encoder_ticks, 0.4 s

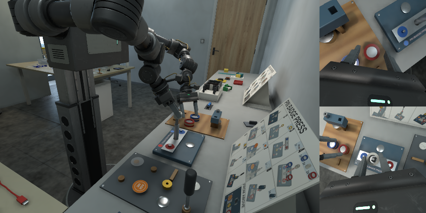R joints 93 8 -115 114 -54 -41 -21, 507 -4 154, 50 28 -82, 50 -87 0, 34. L joints 63 47 -91 110 -42 -28 -91, 508 199 62, 36 -36 -86, -71 -71 0, 69. Torso joints 813. Base. Camera 724 -625 451, -40 83 -38, 89 45 3
3103,2144,737,3346,1435,1586,1805,34,2760,2587,1015,3303,1573,1725,1016,69,813,0,0,2048

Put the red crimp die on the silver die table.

3091,2145,733,3338,1446,1579,1791,28,2760,2587,1015,3303,1573,1725,1017,69,813,0,0,2048
